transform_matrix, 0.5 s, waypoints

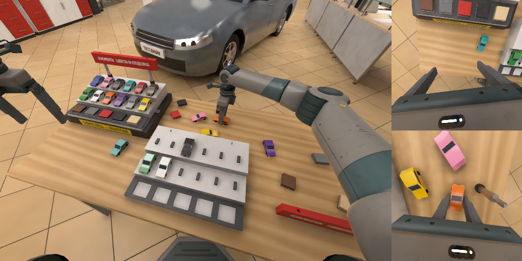R 736 -142 17, 0 0 -100, 91 -41 0, 41. L 505 521 238, 0 0 -100, 0 -100 0, 128. Base. Head 0 48. Camera 135 2 597, 67 0 -75, 0 -100 0
right matrix: 0.413 0.911 0.001 0.736 0.911 -0.413 0.000 -0.142 0.001 0.000 -1.000 0.017; gripper: 0.041
left matrix: 1.000 0.000 0.003 0.505 0.000 -1.000 -0.002 0.521 0.003 0.002 -1.000 0.238; gripper: 0.128
base: 0.000 0.000 0.000
head: 0.001 0.837

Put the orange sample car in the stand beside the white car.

right matrix: 0.381 0.925 -0.002 0.730 0.925 -0.381 -0.001 -0.138 -0.001 -0.001 -1.000 0.036; gripper: 0.001
left matrix: 1.000 0.000 0.003 0.505 0.000 -1.000 -0.003 0.521 0.003 0.003 -1.000 0.238
head: -0.002 0.837
